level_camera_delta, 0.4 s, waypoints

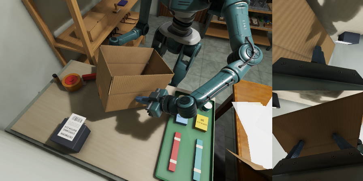R -74 505 526, 34 0 -94, 89 31 32, 100. L 6 505 317, -78 45 44, -49 0 -87, 0. Base. Camera 682, -1 81 59, 100 1 0

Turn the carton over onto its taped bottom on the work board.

R516556503510500472499 L508558516501502500500 B500500500
